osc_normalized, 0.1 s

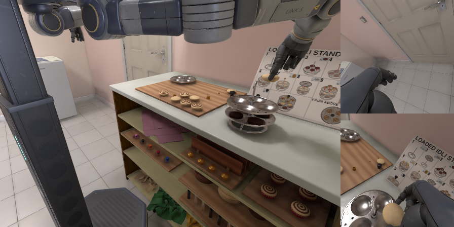R 434 -589 1087, -10 25 -96, 98 17 -6, 29, tips 15 15 124, 15 73 125, 7 45 66, -10 41 59, -22 41 53. L 335 504 1166, 0 0 -100, -79 -61 0, 96, tips 15 12 123, 21 -106 124, 4 -106 125, -13 -107 122, -28 -104 102. Base. Camera -237 -687 1230, 70 56 -44, 62 -78 -1

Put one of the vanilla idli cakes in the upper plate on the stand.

[-0.005, -0.008, -0.138, -0.003, 0.006, 0.000, 0.71, 0.000, 0.000, 0.000, 0.000, 0.000, 0.000, 0.000, 0.000, 0.000, 0.000, 0.000, 0.000, 0.000, 0.000, 0.000, 0.000, 0.000, 0.000, 0.000, 0.000, 0.000, -1.00, 0.000, 0.000, 0.000, 0.000, 0.000, 0.000, 0.000, 0.000, 0.000, 0.000, 0.000, 0.000, 0.000, 0.000, 0.000, 0.000, 0.000, 0.000]
